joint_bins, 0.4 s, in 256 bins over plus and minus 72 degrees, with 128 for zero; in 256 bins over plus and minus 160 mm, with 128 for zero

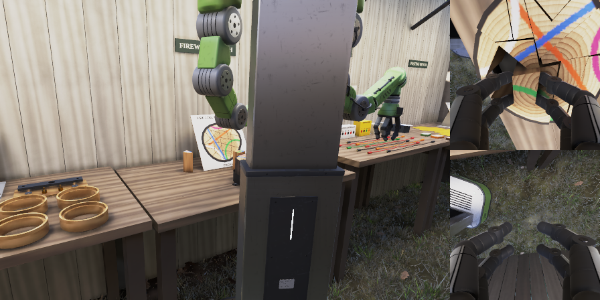R joints 62 -6 53 71 105 165 111, 275 -567 249, 0 0 -100, 36 -93 0, 33, tips 19 -25 147, 18 25 146, -18 25 147, -18 -25 146. L joints -39 -11 41 72 134 129 3, 383 -51 133, 0 0 -100, 99 17 0, 31, tips 19 24 146, 18 -23 147, -18 -22 147, -18 22 147. Torso joints 817. Base. Camera -880 268 484, 96 -10 -25, -10 -100 2

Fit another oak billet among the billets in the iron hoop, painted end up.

128 128 128 128 128 128 128 68 128 128 128 128 128 128 128 128 128 128 128 128 128 128 128 128 128 128 128 77 128 131 128 128 123 128 128 123 128 128 134 128 128 128 128 128
